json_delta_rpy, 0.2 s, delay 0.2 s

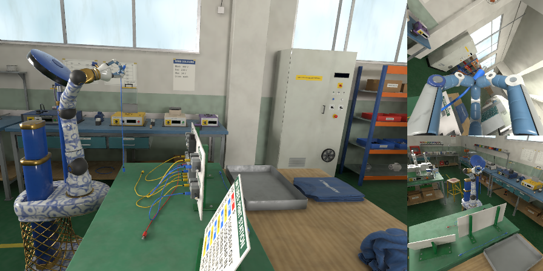R 349 -32 647, 73 66 19, 51 -71 50, 5, tips 0 -10 133, 9 5 131, -8 6 133. Base. Camera 594 -1508 647, 15 96 -24, 99 -14 4

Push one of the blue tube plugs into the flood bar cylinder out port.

{"arm": {"grip": 0.00}}
